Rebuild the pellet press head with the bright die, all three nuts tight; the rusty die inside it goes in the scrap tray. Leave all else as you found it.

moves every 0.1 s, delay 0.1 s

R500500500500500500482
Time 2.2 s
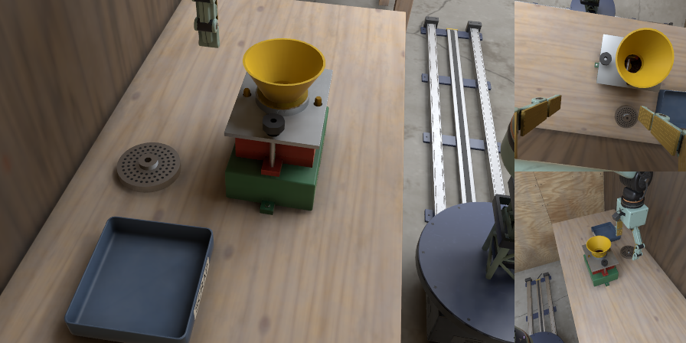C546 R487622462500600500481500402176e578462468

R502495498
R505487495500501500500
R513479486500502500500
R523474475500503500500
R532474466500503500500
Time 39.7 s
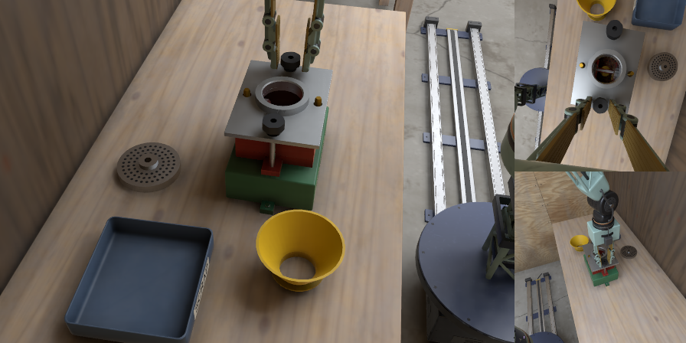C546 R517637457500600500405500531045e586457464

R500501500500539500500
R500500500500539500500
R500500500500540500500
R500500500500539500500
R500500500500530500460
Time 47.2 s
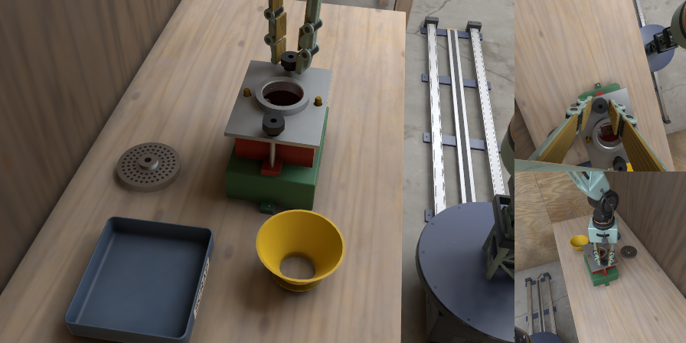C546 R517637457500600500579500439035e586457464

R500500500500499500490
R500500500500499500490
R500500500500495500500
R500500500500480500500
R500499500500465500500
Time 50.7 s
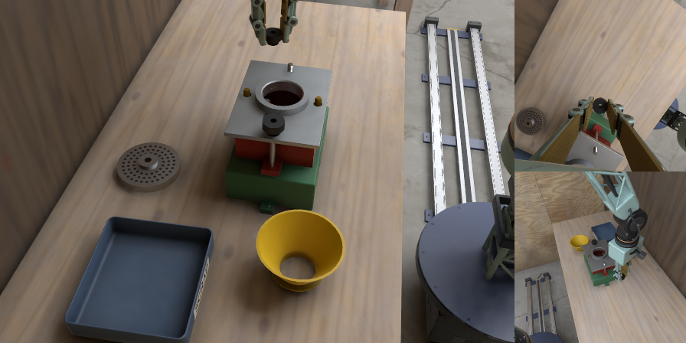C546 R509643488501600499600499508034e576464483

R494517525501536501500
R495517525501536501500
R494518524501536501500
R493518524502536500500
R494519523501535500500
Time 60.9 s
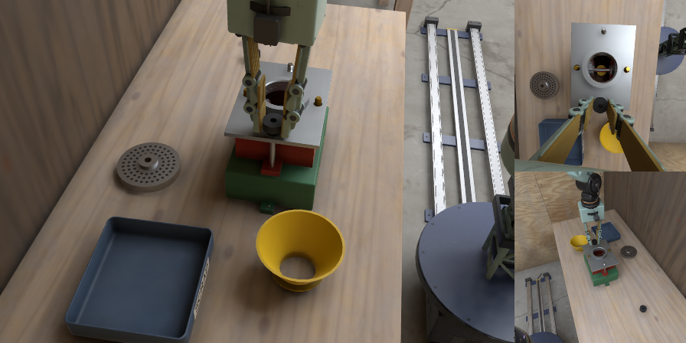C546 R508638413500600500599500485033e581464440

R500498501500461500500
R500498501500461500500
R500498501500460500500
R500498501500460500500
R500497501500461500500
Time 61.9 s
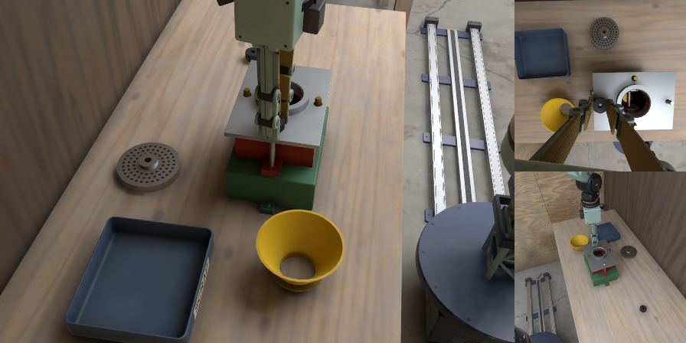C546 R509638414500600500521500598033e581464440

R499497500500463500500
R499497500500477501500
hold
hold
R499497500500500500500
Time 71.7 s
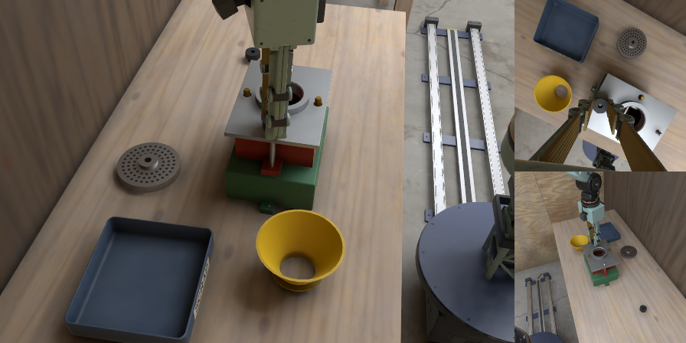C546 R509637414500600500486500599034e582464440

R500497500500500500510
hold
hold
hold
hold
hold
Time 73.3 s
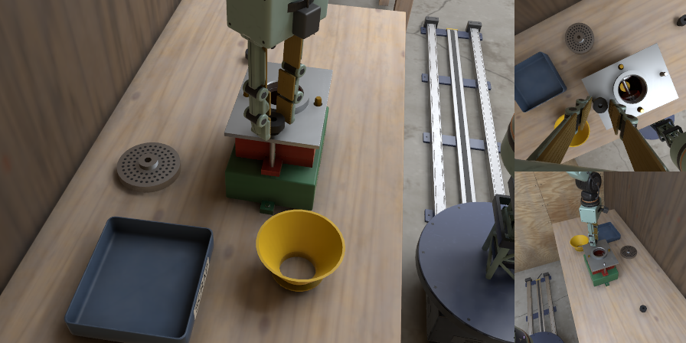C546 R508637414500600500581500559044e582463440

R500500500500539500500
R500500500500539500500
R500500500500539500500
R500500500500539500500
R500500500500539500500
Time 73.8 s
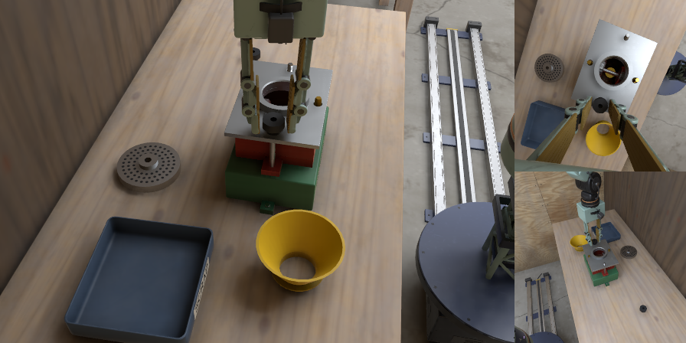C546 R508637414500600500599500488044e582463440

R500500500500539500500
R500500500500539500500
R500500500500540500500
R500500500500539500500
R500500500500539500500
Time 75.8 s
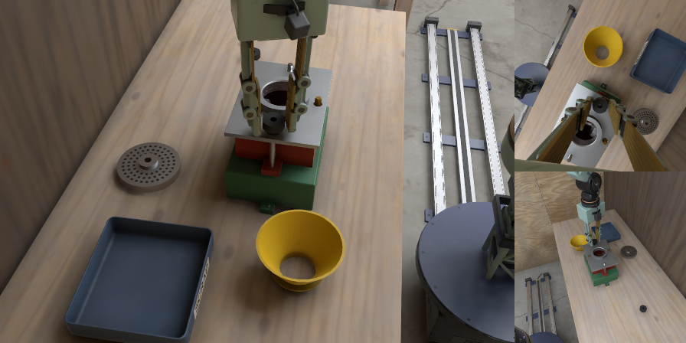C546 R508637414500600500400500500044e582464440

R500500500500539500500
R500500500500540500500
R500501500500539500500
R500501500500539500500
R500500500500537500460
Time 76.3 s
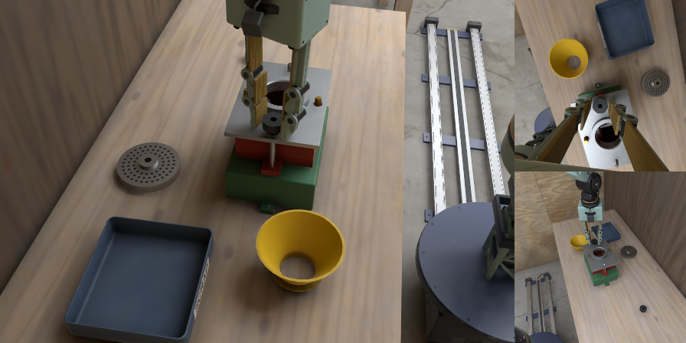C546 R509638414500600500427500568044e581464440

R500499500500522500460
R500500500500507500460
R500500500500500500461
hold
R500500500500500500500
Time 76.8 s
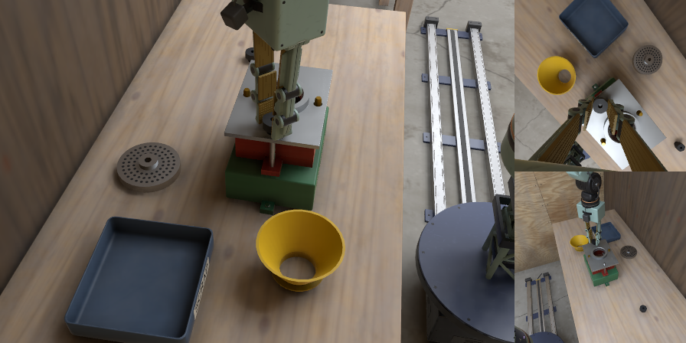C546 R509637414500600500448500586034e582464440

R500500500500497500500
R500500500500483500500
R500500500500468500500
R500500500500462500500
R500500500500461500500
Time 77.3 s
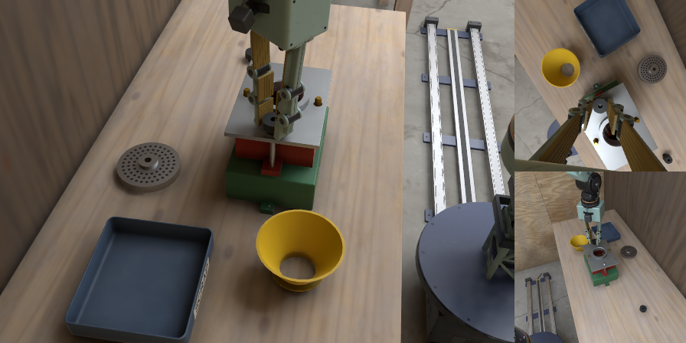C546 R509637414500600500423500564034e582464440

R500500500500461500500
R500500500500461500500
R500500500500461500500
R500500500500460500500
R500500500500460500500
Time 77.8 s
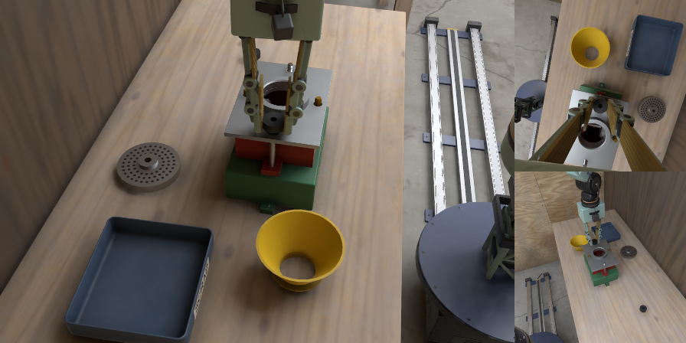C546 R508637414500600500400500495034e582464440

R500500500500461500500
R500500500500461500500
R500500500500461500500
R500499500500461500500
R500499500500461500500
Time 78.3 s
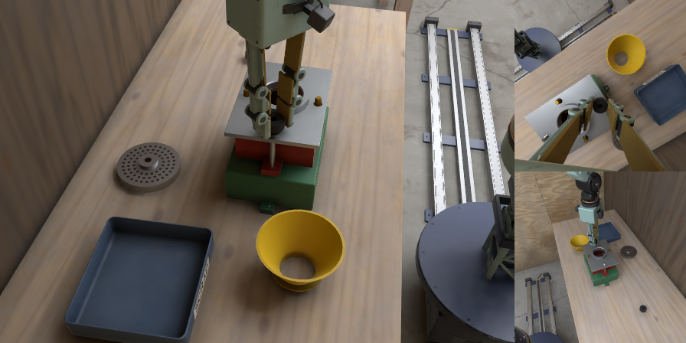C546 R508637414500600500431500428034e582464440

R500499500500460500500
R500499500500460500500
R500499500500461500500
R500499500500461500500
R500499500500460500500
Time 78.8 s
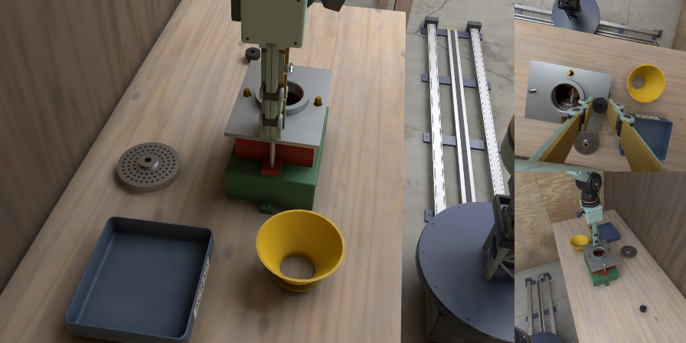C546 R508637414500600500499500400034e582464440

R500499500500461500500
R500499500500461500500
R500499500500461500500
R500499500500461500500
R500499500500461500500
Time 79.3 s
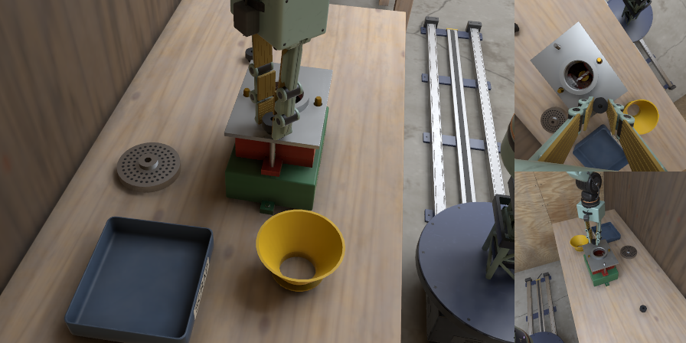C546 R508637414500600500568500426034e582464440

R500498500500461500500
R500498500500460500500
R500498500500460500500
R500498500500461500500
R500498500500461500500
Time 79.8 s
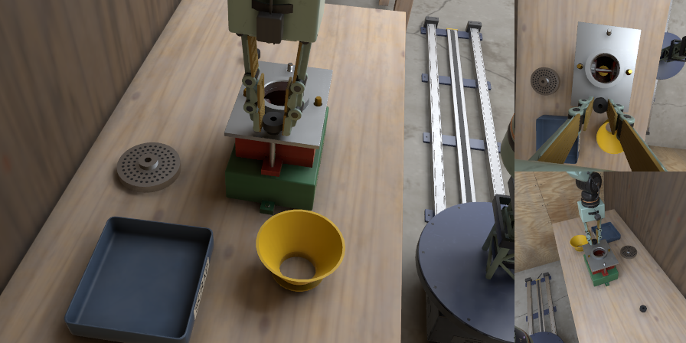C546 R508637413500600500600500493034e582464440

R500498500500461500500
R500498500500461500500
R500498500500460500500
R500498500500460500500
R500498500500461500500
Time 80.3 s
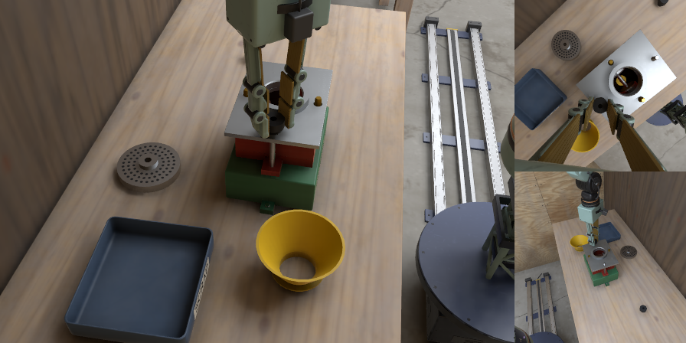C546 R509637413500600500577500563034e582464440

R500498500500461500500
R500498500500461500500
R500498500500461500500
R500497500500461500500
R500497500500464500500
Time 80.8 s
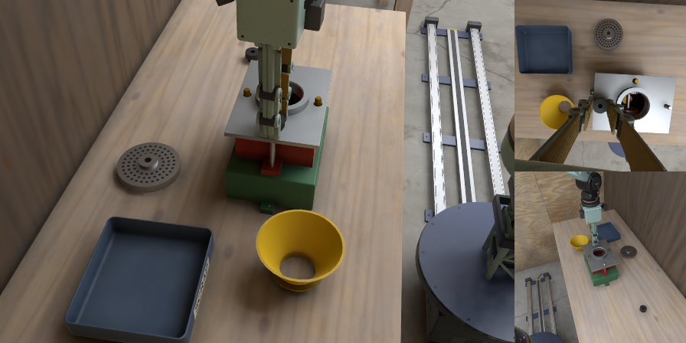C546 R509637414500600500513500599034e582463440

R500497500500477500500
hold
hold
hold
R500497500500500500510
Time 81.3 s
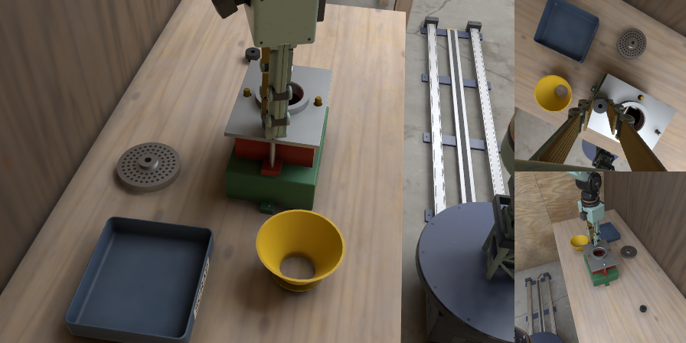C546 R509637414500600500486500599034e582463440

hold
hold
hold
R500502500500509500500
R500501500500525500500
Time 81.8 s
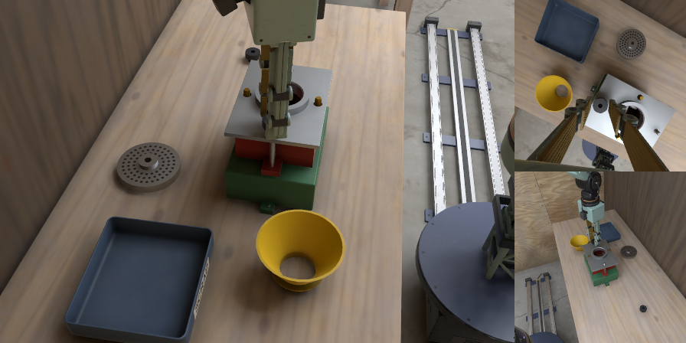C546 R508636413500600500491500600045e582463440

R500501500500536500500
R500500500500539500500
R501500500500539500500
R500500500500540500500
R500500500500539500500
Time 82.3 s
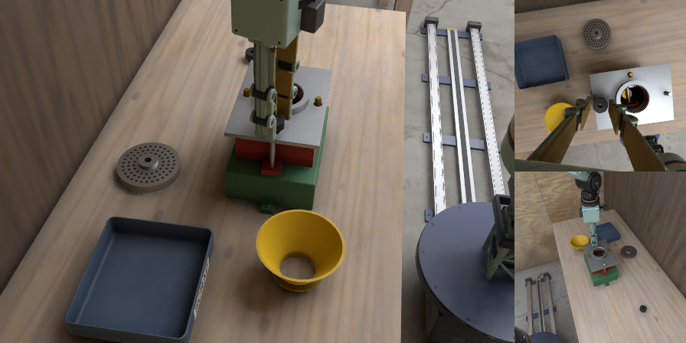C546 R509636413500600500559500580045e582463440

R500500500500539500500
R500500500500539500500
R500500500500540500500
R500501500500539500500
R500500500500539500500
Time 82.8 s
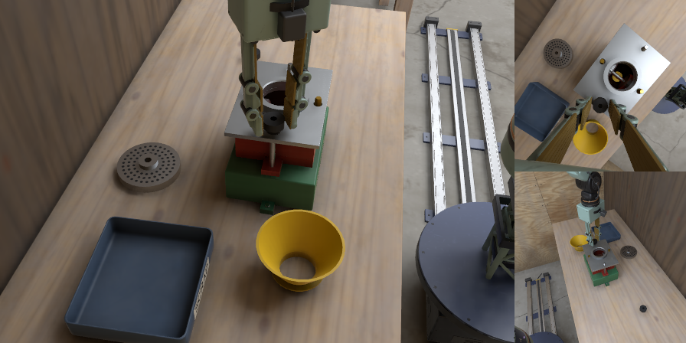C546 R509637414500600500598500518045e582463440

R500500500500539500500
R500500500500539500500
R500500500500539500500
R500500500500539500500
R500500500500539500500
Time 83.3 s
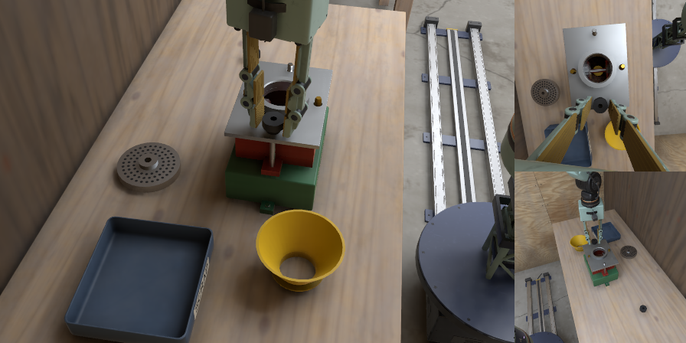C546 R508637414500600500584500446045e582463440

R500500500500540500500
R500501500500539500500
R500500500500539500500
R500500500500539500500
R500500500500539500500
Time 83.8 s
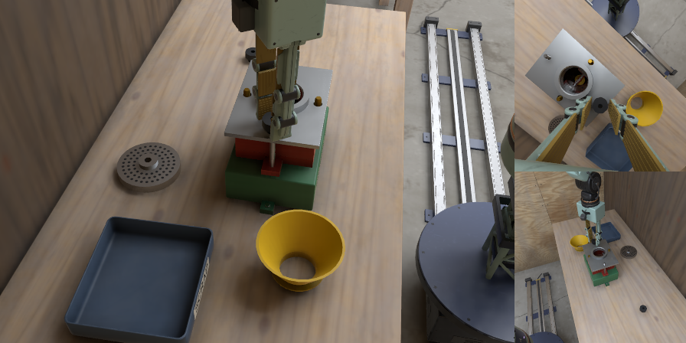C546 R508637414500600500524500403045e582463440

R500500500500539500500
R500500500500539500500
R500500500500539500500
R500501500500539500500
R500501500500539500500
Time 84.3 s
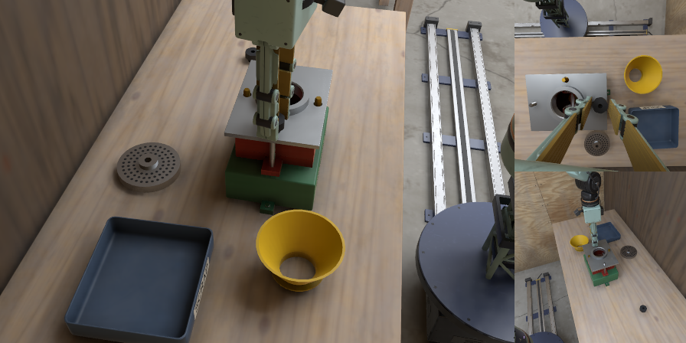C546 R508637414500600500451500413045e582463439

R500500500500540500500
R500500500500539500500
R500500500500539500500
R500500500500539500500
R500500500500539500500
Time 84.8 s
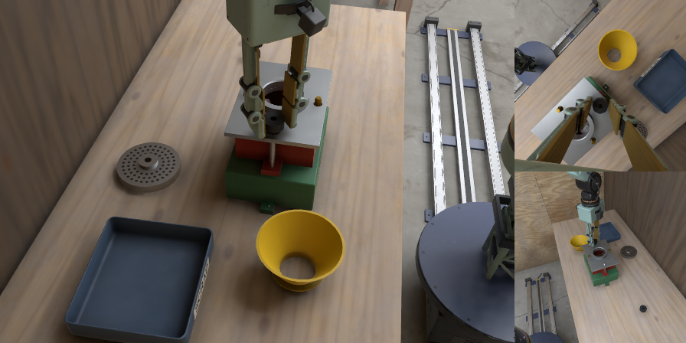C546 R508637414500600500405500470045e582464439

R500500500500539500500
R500500500500539500500
R500500500500539501500
R500500500500540501500
R501500500500540500500
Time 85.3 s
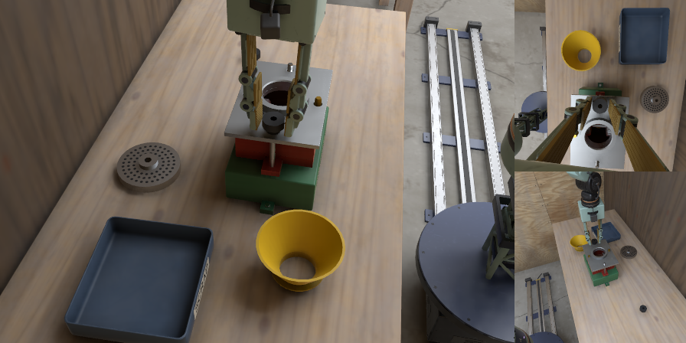C546 R509637414500600500410500544045e582463440

R500500500500539500500
R500500500500539500500
R500500500500530500460
R500500500500514500460
R500500500500503500460
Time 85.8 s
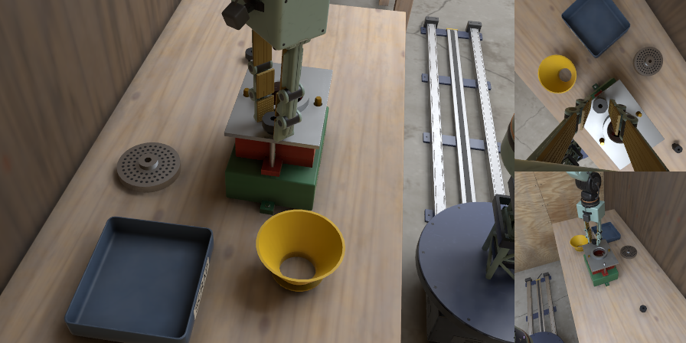C546 R509637414500600500448500586045e582463440

R500500500
hold
R500500500500500500460
hold
hold
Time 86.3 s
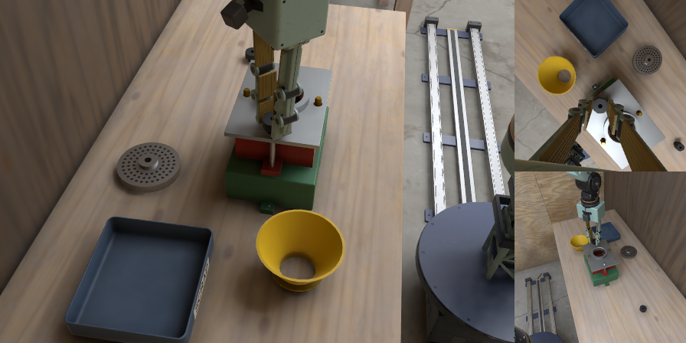C546 R509637414500600500448500586034e582463440

R500500500500491500500
R500500500500475500500
R500500500500464500500
R500500500500460500500
R500500500500461500500
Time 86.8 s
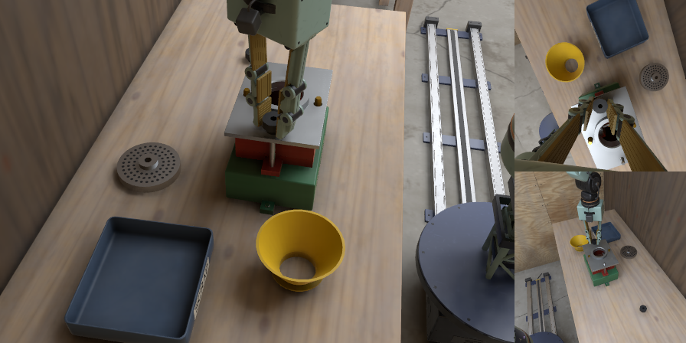C546 R509637414500600500415500552034e582463440

R500500500500461500500
R500500500500461500500
R500500500500460500500
R500500500500460500500
R500499500500461500500
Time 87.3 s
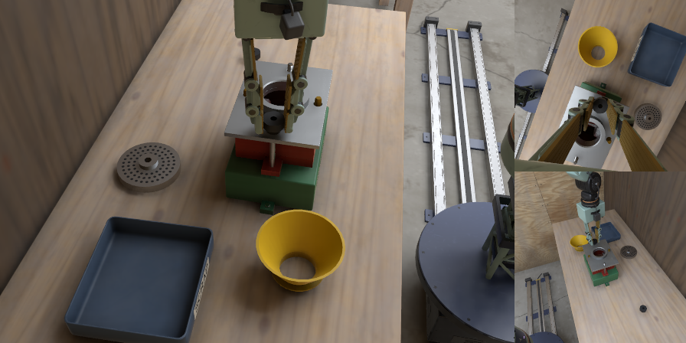C546 R508637414500600500402500479034e582463440

R500499500500461500500
R500499500500461500500
R500499500500461500500
R500499500500460500500
R500499500500460500500
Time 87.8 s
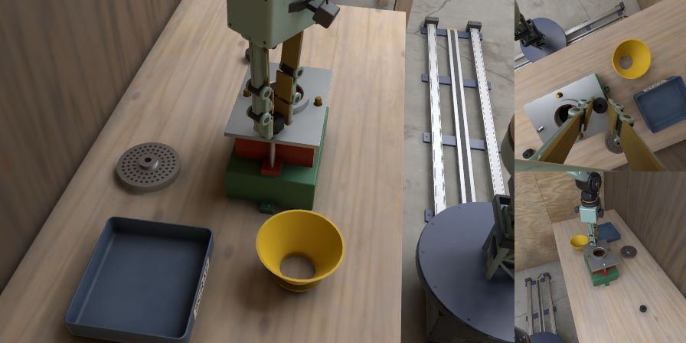C546 R508637414500600500443500418034e582463440

R500499500500461500500
R500499500500461500500
R500499500500461500500
R500499500500461500500
R500499500500461500500
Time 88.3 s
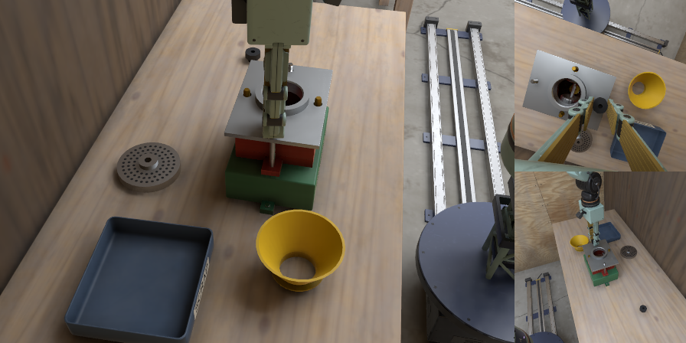C546 R508637414500600500514500401034e582463440

R500499500500461500500
R500499500500461500500
R500498500500460500500
R500498500500461500500
R500498500500461500500
